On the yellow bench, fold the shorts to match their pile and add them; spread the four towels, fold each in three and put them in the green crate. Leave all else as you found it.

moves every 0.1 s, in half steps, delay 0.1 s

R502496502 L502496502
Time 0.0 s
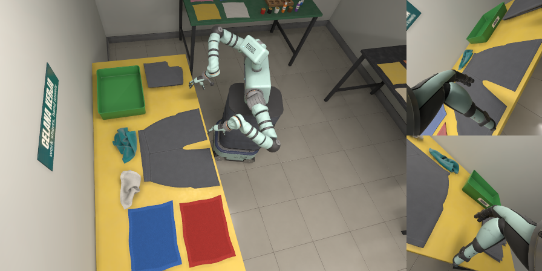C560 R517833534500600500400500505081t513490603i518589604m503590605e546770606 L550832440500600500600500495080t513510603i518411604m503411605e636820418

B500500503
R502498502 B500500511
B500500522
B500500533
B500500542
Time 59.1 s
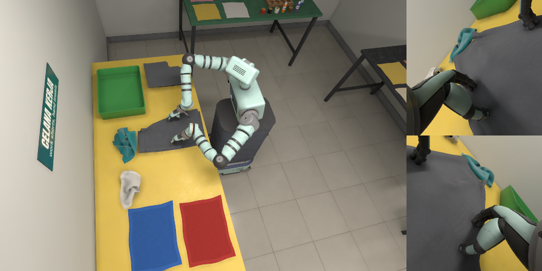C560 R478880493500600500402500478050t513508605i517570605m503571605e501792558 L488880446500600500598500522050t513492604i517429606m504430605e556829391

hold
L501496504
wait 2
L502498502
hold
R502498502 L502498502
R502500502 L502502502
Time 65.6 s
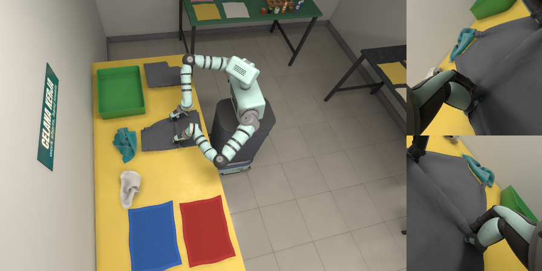C560 R478881492500600500403500478001t513525605i517539604m503540606e501793558 L488881446500600500598500522002t515466602i517451605m505452605e556829392

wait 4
R503492504 L502494502
R503480504 L502482502
R501466504 L500466502
R502454502t507546472 L502454502t504465477i498529484
R504448501 L504448501
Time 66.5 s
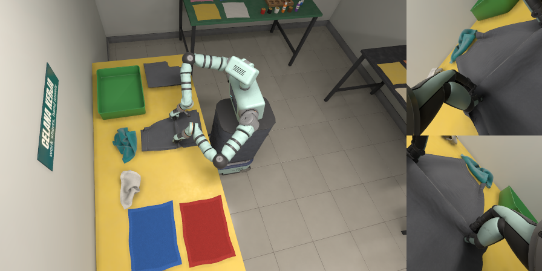C560 R478877493500600500402500478001t513525605i518539604m503539606e501790559 L488877446500600500598500522002t515466602i518451605m505453605e555827391

R503448504 L504448501
R502450502 L502448502m499514493
R502452502500500498500 L500452502m499514492
R500460502 L500460500i498530483m499515492
R500470502 L502470502t504464476
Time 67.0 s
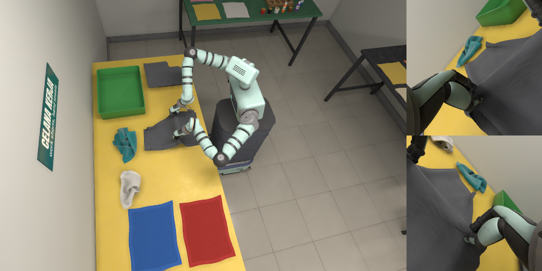C560 R478863493500600500403500478001t513526605i518539604m503539606e504780562 L488864446500600500598500522002t515466602i518451605m504453605e554820390

R502484502 L502482502
R502494502
hold
hold
hold
hold
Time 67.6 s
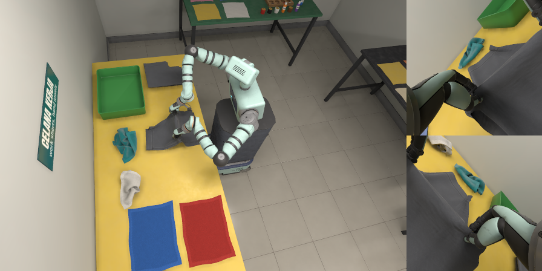C560 R478860493500600500402500478001t513526605i518539604m503539606e504778563 L488860446500600500598500522002t515467603i517451606m506453605e554817390

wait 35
R503482504498502502500 L502482502500500502500
R505466503499502504500 L504466501501502504500
R506450501499502506500 L504448501499502506500
R506438501499504506500 L504436501497502509500
R507432503499504508500 L505430503497504509500
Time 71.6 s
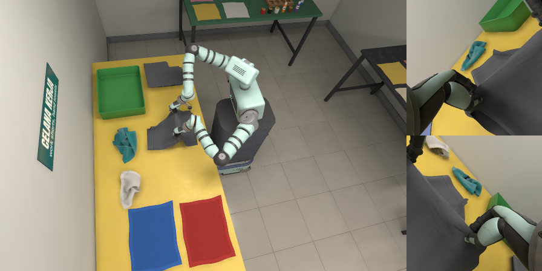C560 R479854493498600499402497479001t513526605i518539604m503540606e506774564 L488854446497600500598503521002t515466603i517451606m506453605e555814389

R507432503499502508500 L503432504499504508500
R505432503499502506500 L503432504499504508500
R507432503499504506500 L502430502498504511500
R509430505498508511500 L500430502498508514500
R509432505498508511500 L499432504499510516500t504464476
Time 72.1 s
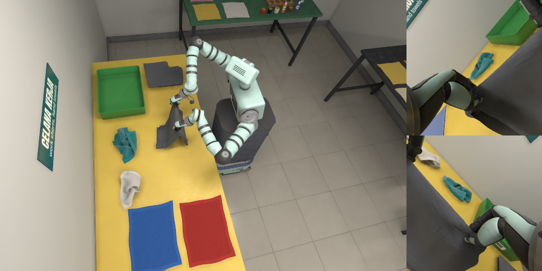C560 R479835493491600498402490482001t513526605i518539604m503540606e512764567 L488835446488599498598512517001t515466603i517451606m506453605e556805388

R509432507500508510500 L495432505499510516500
R510432509500508510500 L493432507498510514500
R510432509500508510500 L491432506498510514500
R508432509499508508500 L489434506498510514500
R510434509499506508500 L489432506498510514500
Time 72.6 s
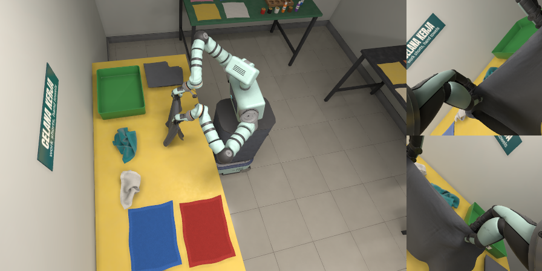C560 R481817494481598498402481490001t513526605i518539604m503540606e519754569 L486817447474597499596526507001t516466603i517451606m506453605e558799387

R510436509499506508500i496473482 L489436506498508514500
R507446507499506506500 L491448506500506512500i498531482
R507462505501504504500 L495462505499506508500
R505480505i496473481 L498478502
R503492504500500502500 L500490502500500502500
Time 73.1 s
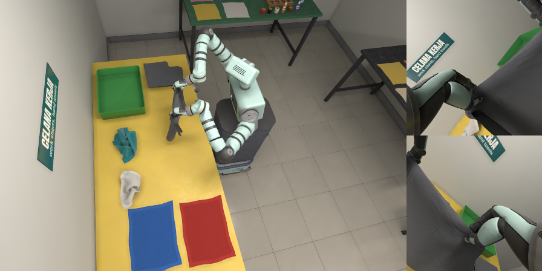C560 R483802496475597499403475496001t512526605i518539604m503539606e526748570 L482803448463593500593537500001t516465603i518451606m506453605e557796388

hold
hold
hold
L504496501
R502496502 L504496501
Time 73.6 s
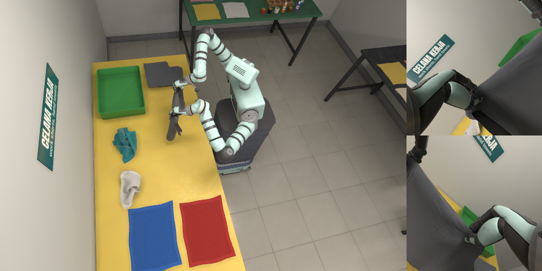C560 R483802496474597499404474496001t512526605i518539604m503539606e526747570 L482802448463593501593537500001t516465603i518451606m506453605e557796388

L504496501
L504496501
hold
hold
hold
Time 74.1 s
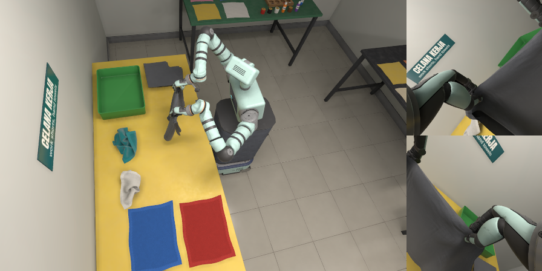C560 R483802496474597499404474496001t512526605i518539604m503539606e526747570 L482802448463593501593537500001t516465603i518451606m506453605e557796388

hold
hold
hold
hold
hold
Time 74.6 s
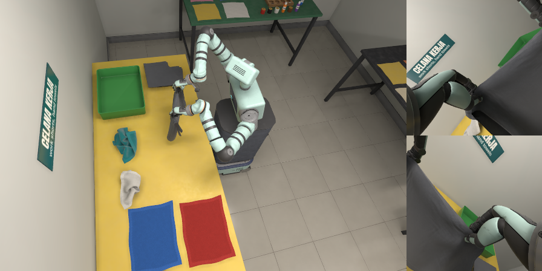C560 R483802496474597499404474496001t512526605i518539604m503539606e526747570 L482802448463593501593537500001t516465603i518451606m506453605e557796388

hold
hold
hold
hold
hold
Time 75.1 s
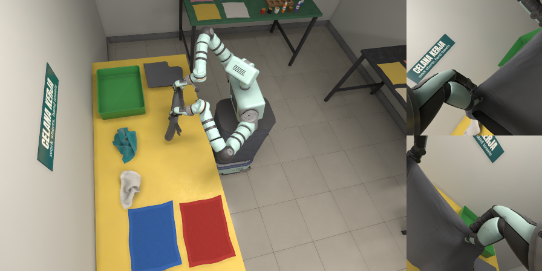C560 R483802496474597499404474496001t512526605i518539604m503539606e526747570 L482802448463593501593537500001t516465603i518451606m506453605e557796388

hold
hold
Rt507546472
hold
hold
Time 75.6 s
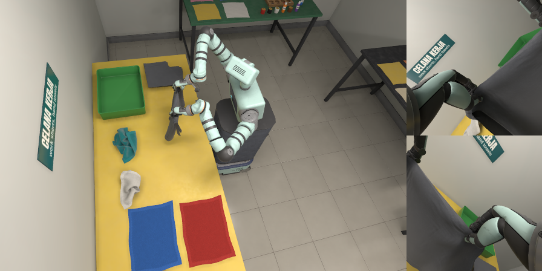C560 R483802496474597499404474496001t512526605i518539604m503539606e526747570 L482802448463593501593537500001t516465603i518451606m506453605e557796388

hold
hold
hold
hold
hold
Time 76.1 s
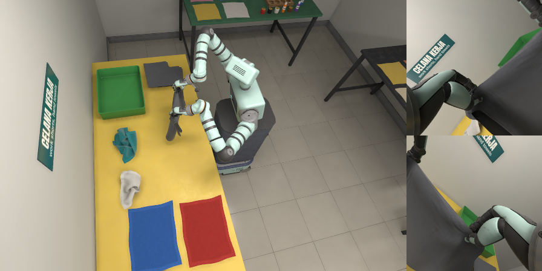C560 R483802496474597499404474496001t512526605i518539604m503539606e526747570 L482802448463593501593537500001t516465603i518451606m506453605e557796388

hold
hold
hold
hold
hold
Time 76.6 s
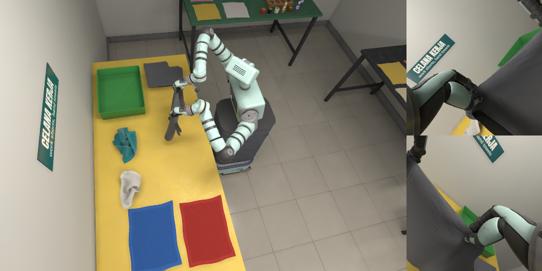C560 R483802496474597499404474496001t512526605i518539604m503539606e526747570 L482802448463593501593537500001t516465603i518451606m506453605e557796388

hold
hold
hold
hold
hold
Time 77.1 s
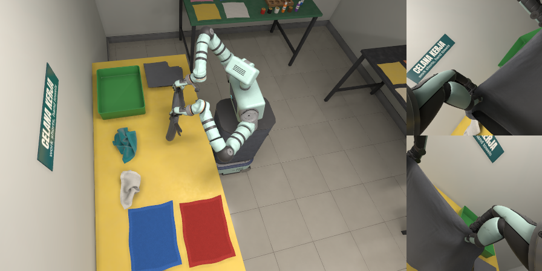C560 R483802496474597499404474496001t512526605i518539604m503539606e526747570 L482802448463593501593537500001t516465603i518451606m506453605e557796388

hold
hold
hold
B501499498
B503494489
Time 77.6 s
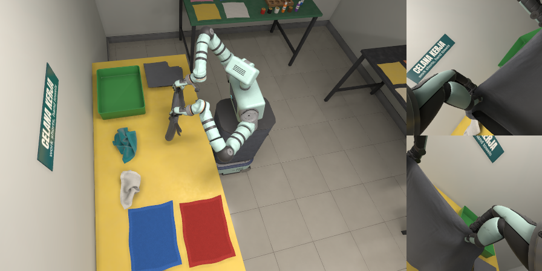C560 R483802496474597499404474496001t512526605i518539604m503539606e526747570 L482802448463593501593537500001t516465603i518451606m506453605e557796388

B506486476
B509478462
B512471450
B514466440
B515462433
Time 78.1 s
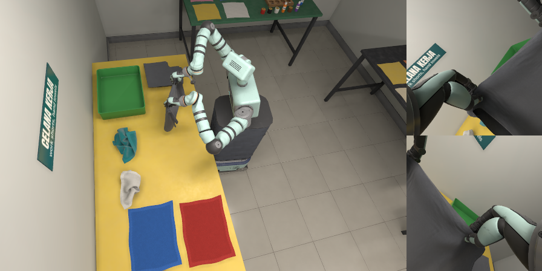C560 R476802518474597502404474507001t512526605i518539604m503539606e528747588 L470802471463593505592537489001t516465603i518451606m506453605e537795404

B516459429
B516459429
B515461432
B514464436
B513468444
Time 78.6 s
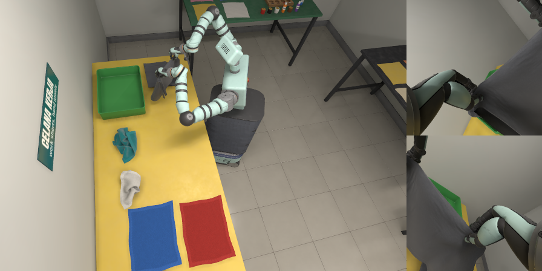C560 R471802575476597509409474532001t512526605i518539604m503540606e539747627 L453802531466593514586537465000t517465603i518451606m506454605e500795447

B511474455
B508481467
B505490481
hold
hold
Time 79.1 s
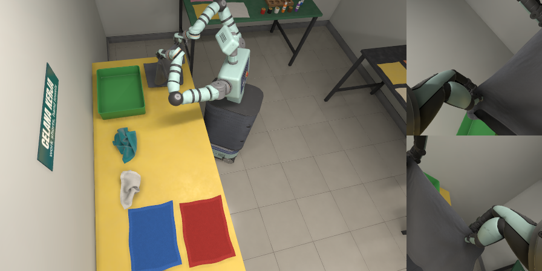C560 R475802608477597512415474546001t512526605i518539604m503540606e550747648 L450802567468593519580537452000t518465603i518451606m506454605e484795476

hold
hold
L503496508
hold
hold
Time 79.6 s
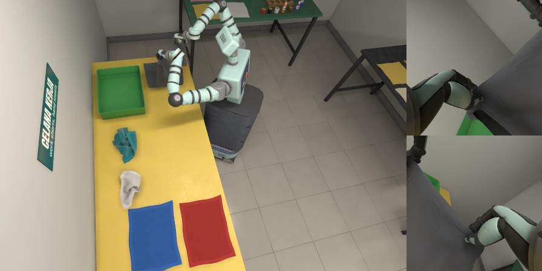C560 R475802606477597512415474546001t512526605i518539604m503540606e550747648 L450802566468593520580537452000t518465603i518451606m506454605e484796476

hold
L504496497
hold
R503498504 L503496504
R502498510500504500500 L496496515500502502500
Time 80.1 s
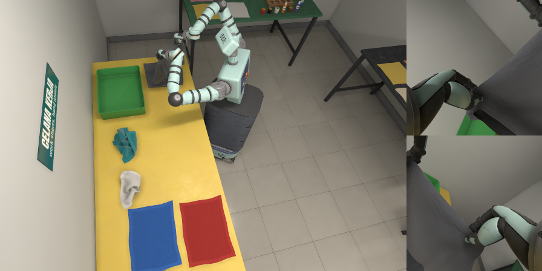C560 R475802606477597512415474546001t512526605i518539604m503540606e550747648 L450802566468593520580537452000t518465603i518451606m506454605e484796476

R499496516500506500500 L490496526500506502500
R495496521500508500500 L484498539502510502500
R494498527500512500500 L480496548502510502500
R495498529500512500500 L478496552503510504500m499514492
R495496529500512500500 L477496555503512504500
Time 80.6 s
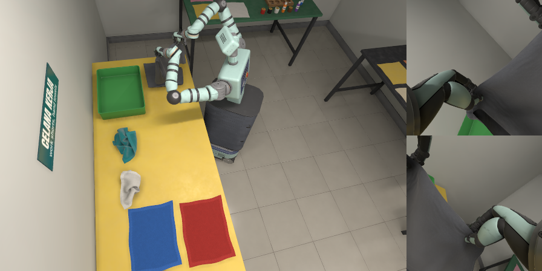C560 R473802611478597514418474551000t511526605i518539604m503540606e550748649 L446802574469592522576538448000t518465603i518451606m506454605e481798483

R495496529500512502500 L478498552503512504500
R495496529500512502500 L478498552505512503500t502464476
R495496529500512500500 L478496552505512503500
R495498529500512500500 L478496550503510504500
R495498529500512500500 L478498550503510504500i498532481
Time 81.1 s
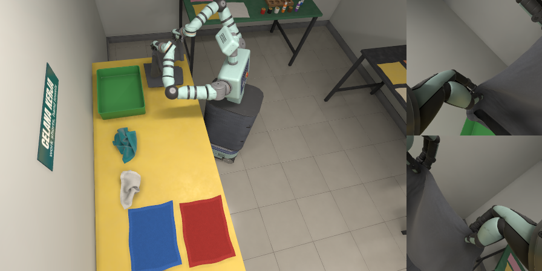C560 R471802620480597516425474560000t511526605i518539604m503540606e550748650 L438802589469591528569541440000t519464602i518450606m502456604e477802495

R494496527500512500500 L476496551505512503500m502513493
R494496527500512500500 L476496551505512503500
R493496530500512500500 L478496550503512504500
R495498529500512502500 L478496550503512504500m501513492
R494498527500512502500 L478496550505510503500
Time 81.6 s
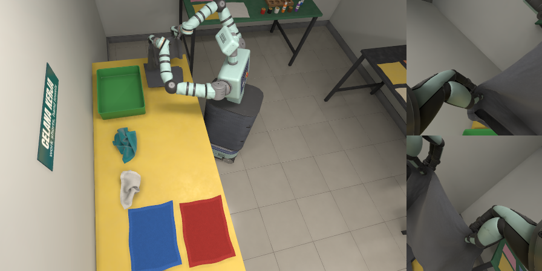C560 R468802628482597518432475569000t511526605i518538604m503540606e549749650 L431802604471590533561544434000t519463602i517450606m504456605e476804509

R494496527502512500500 L478496550505510505500
R494496527502512500500 L478496550503510506500
R494498527500512500500 L476498551503510504500
R494498527500512500500 L476496551503512504500
R494496527500512500500 L476496551503512504500
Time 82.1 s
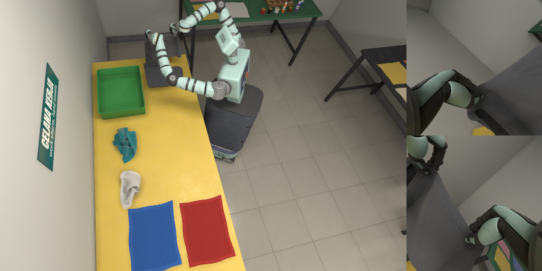C560 R465803636484597521440474576000t511526605i518539604m503540606e548750650 L423803618473588538552547429000t519463602i517450606m504456605e477803524

R494496527500512500500 L477496546505510503500
R497496521500510500500 L484496535505506503500
R500496512500506500500 L490496524503504504500
R503496506 L495498509500502502500
hold
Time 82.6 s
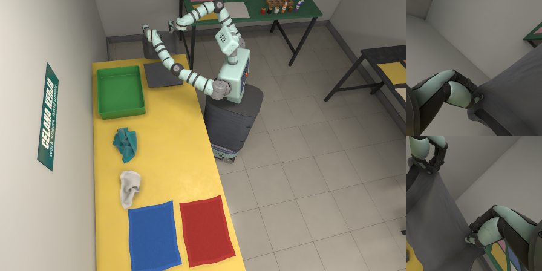C560 R463803643486597522448474582000t512526605i518539605m503539606e546751650 L418803631475587543544550425000t520463602i518450606m504456605e484799541

hold
hold
L501496492
hold
hold
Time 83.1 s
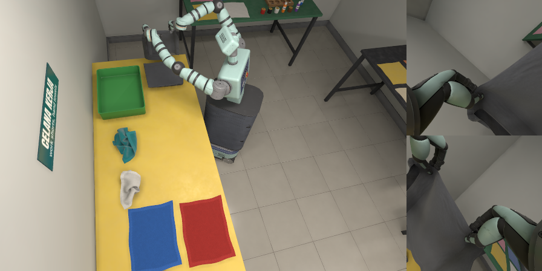C560 R463803643486597522448474582000t512526605i518539605m503539606e546751650 L417803631475587543543550425000t520463602i518450606m504456605e485798543

hold
hold
hold
hold
hold
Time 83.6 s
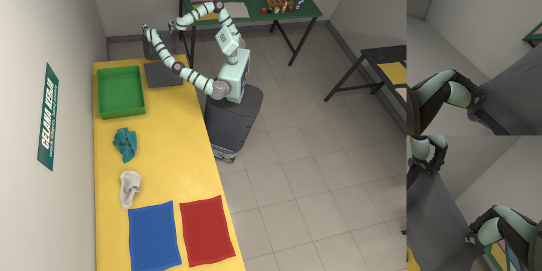C560 R463803643486597522448474582000t512527605i518540605m503539606e546751650 L417803632475587543543550425000t520463602i518450606m504456605e485798543

hold
hold
hold
hold
hold
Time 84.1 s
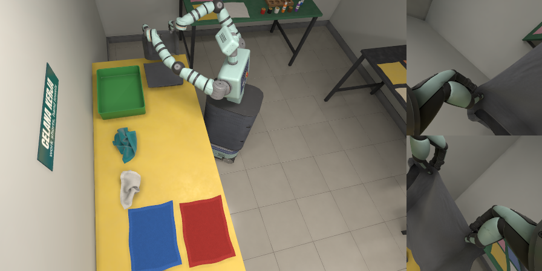C560 R463803643486597522448474582000t512527605i518540605m503539606e546751650 L417803632475587543543550425000t520463602i518450606m504456605e485798543

hold
hold
hold
hold
hold
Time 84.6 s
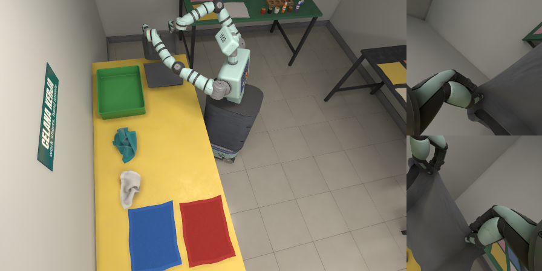C560 R463803643486597522448474582000t512527605i518540605m503539606e546751650 L417803632475587543543550425000t520463602i518450606m504456605e485798543

hold
hold
hold
hold
hold
hold
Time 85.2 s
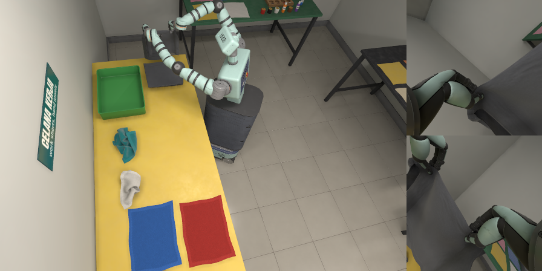C560 R463803643486597522448474582000t512527605i518540605m503539606e546751650 L417803632475587543543550425000t520463602i518450606m504456605e485798543

R506498497500500500500
R504502501502502502500 L501502494
R501510504502504502500 L501510496502500502500
R499522506502504502500 L501522496505502503500
R499530504504506501500 L501530494
R500534500504508501500 L503534493502502502500
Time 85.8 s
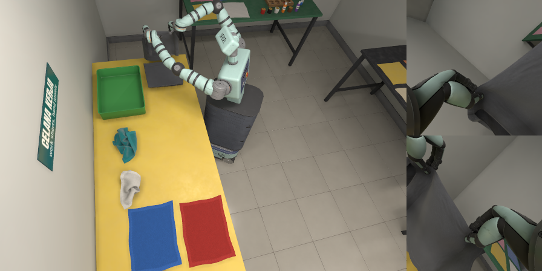C560 R462806645485596524451472583000t512526605i518539605m503540606e545752650 L417806632474586545542552425000t520463602i518450606m504456605e484801542

R503536495502506502500 L502536489502504502500
R506534487502504502500 L506534485502506502500
R507532483502504502500 L507530481502506502500
R509530478502504500500 L506528475502506500500
R510528474502502500500 L508528472502506500500
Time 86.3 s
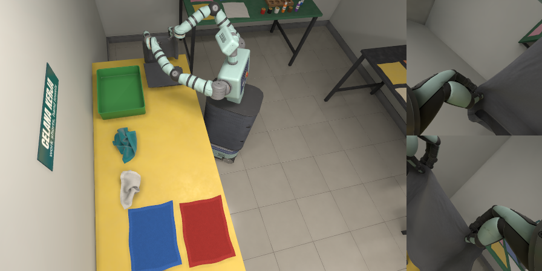C560 R462816643485595527456469584000t511527605i518539604m503540606e540756648 L417816630475584547538553424000t520463602i517450606m504457605e482810537

R510528474502502502500 L508528472502506502500
R510530474502504502500 L508528472502506500500
R508530474 L508528472500506500500
R508528474500502500500 L508528472500504500500
R510526474 L508526472500504500500
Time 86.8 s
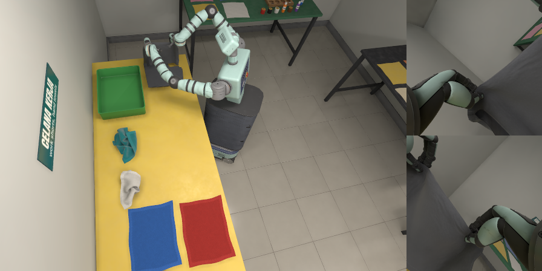C560 R463825637486594529459467585000t511527605i518539604m503540606e535758643 L418825624478584550533555423000t520463602i517450606m504457605e480819529

R510526474502502500500 L508526472
R510526474 L509526472502502500500
R510526474 L509526472
R509526472 L509524470500502500500e499520470
R511526472 L509524470500502500500
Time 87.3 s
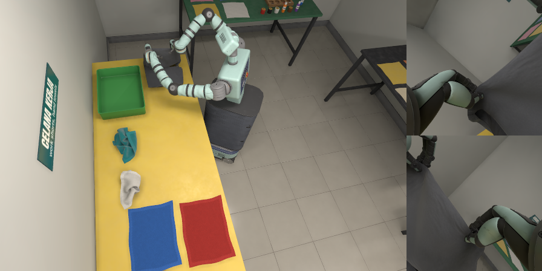C560 R465833630486594531460466585000t511527605i518539604m503540606e530762638 L420834618479583551531555423000t520463602i517450606m504457605e479827521

R511524472500500500500 L509524470
R509522472 L509522472502502500500
R508518476500502500500 L508518474
R507512483 L507512483
R507504491500500500500 L507504491
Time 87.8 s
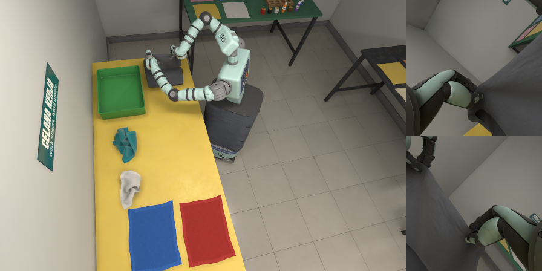C560 R467841623486594531461466585000t511527605i518539604m503540606e526765632 L421841611480583553530556423000t520463602i517450606m504457605e480833513

L505498495
hold
hold
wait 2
Re501492484
R504500497 L505498495
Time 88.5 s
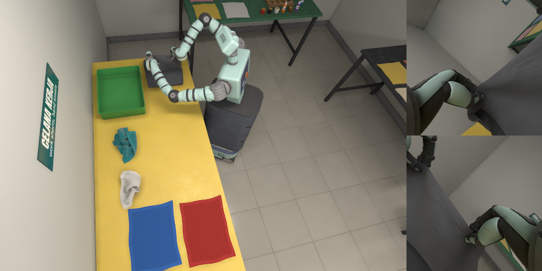C560 R467842621486594531461466585000t511527605i518539604m503540606e526766631 L422842610480583553530556423000t520463602i517450606m504457605e480834512

R507504493 L506504489500500502500
R508512487 L508512485
R509518480500498502500 L509518478
R508520476 L509522472
R509522472 L509522472
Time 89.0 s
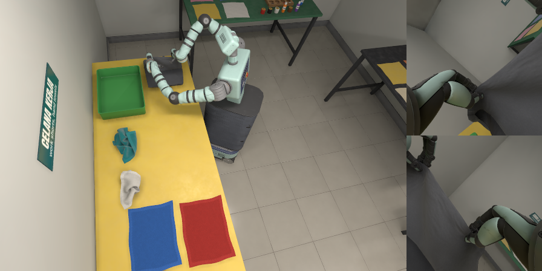C560 R468845619485594531461465585000t511527605i518539604m503540606e525766627 L423845607479582553529557423000t520463602i517450606m504457605e481836509

R511524472502498500500 L511522472502500500500
R510524474 L511522472
R510522474500498500500 L511520472500502502500
R510522474 L511520472
R510522474500498500500 L511522472500500500500
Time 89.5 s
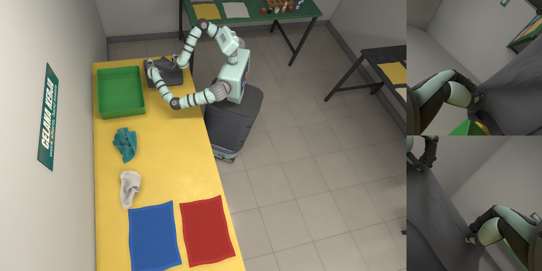C560 R470852611485593532459464584000t511527605i518539604m503540606e522771621 L425852599479582554528558423000t520463602i517450606m504457605e484842501

R512522474 L511522470502500500500
R512520474 L511520470
R510520474500498500500 L511520472
R509522472500496500500 L511520472500498502500
R509520472 L511520472
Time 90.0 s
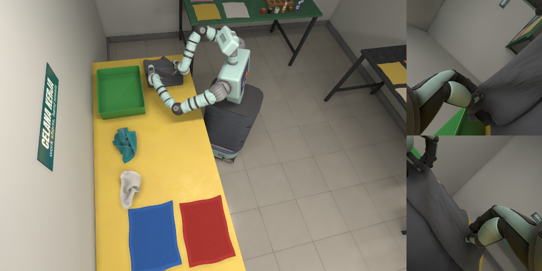C560 R472859604484593532458464583000t511527605i518539604m503540606e519776615 L427858592479581555528559424000t520463602i517450606m504457605e487847494

R512520474500498502500e491526483 L511518470500498500500
R511520472e490534490 L511518470502498500500
R509520472500496500500e487540496 L511518470
R511520472e489538496 L511518470
R511520472500496500500e490538490 L511520470500498500500
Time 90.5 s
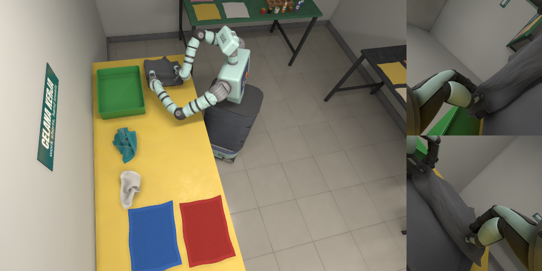C560 R474865596483593532456463582000t511527605i518539604m503540606e517783610 L429864584478580556529560426000t520463602i517450606m504457605e492851487

R511518472e492536489 L511516470502498502500
R510516474500498502500e494532491 L511514472502498502500
R509512478e495530493 L510510476
R508508487500498500500e497518496 L508506485
Re498512500
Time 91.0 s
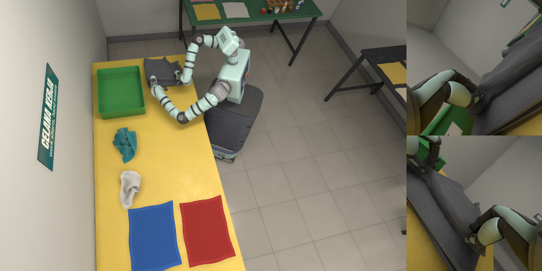C560 R476870588481593533455462581001t512526605i518539605m503540606e515791607 L431869576476579557530562427000t520463602i517450606m504457605e497855482

Rt508546471
hold
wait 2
R503500495498498498500 L505496495
R505498491498496498500 L504496489498498500500
R506496485495494497500 L506496485
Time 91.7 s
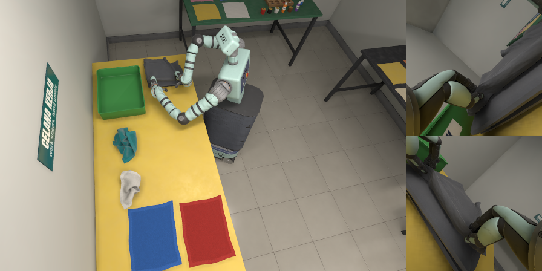C560 R476871587481593533454462581001t512526605i518539605m503540606e515792607 L431870575476579557530562427000t520463602i517450606m504457605e497855481

R505494483495492497500 L507496483500498500500
R504494485496494499500 L506496485500498498500
R504496489496496499500 L504496489
R503496495 L505496495498498500500
hold
